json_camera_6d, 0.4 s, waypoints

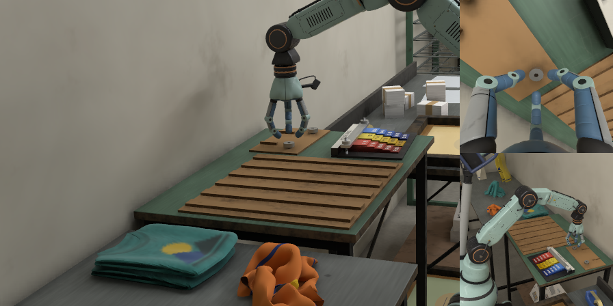R 156 -58 2038, 7 96 27, -11 27 -96, 43, tips 0 -30 146, 26 15 147, -26 15 147. Base. Camera 559, -7 -96 -27
{"arm": {"position": [0.156, -0.058, 2.038], "rotation": [0.992, -0.041, -0.124, -0.108, 0.273, -0.956], "gripper": 0.043, "thumb": [0.000, -0.030, 0.146], "index": [0.026, 0.015, 0.147], "middle": [-0.026, 0.015, 0.147]}, "base": [0.000, 0.000, 0.000]}

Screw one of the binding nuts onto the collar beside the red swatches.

{"arm": {"position": [0.157, -0.028, 2.047], "rotation": [0.992, -0.040, -0.123, -0.108, 0.273, -0.956], "gripper": 0.043, "thumb": [0.000, -0.030, 0.147], "index": [0.026, 0.015, 0.146], "middle": [-0.026, 0.014, 0.146]}, "base": [0.000, 0.000, 0.000]}
